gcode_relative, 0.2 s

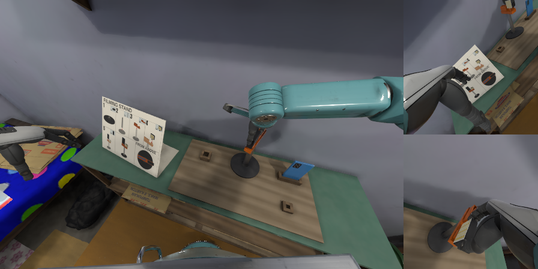R 452 -204 280, 0 1 -100, 73 -69 -1, 54, tips 14 12 124, 22 80 125, 5 82 126. L 347 403 322, 0 -1 -100, -87 49 0, 96, tips 15 12 123, 21 -106 124, 4 -106 125. Base. Camera 124 -3 641, 69 -2 -73, -3 -100 0

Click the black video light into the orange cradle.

T1 G91 G1 X0.4 Y0.2 Z-0.4 A0.0 B0.0 C0.0 S38.8
T1 M100 (thumb) -3.6 -30.7 10.5
T1 M100 (index) 0.9 19.9 6.0
T1 M100 (middle) -0.1 9.6 2.2
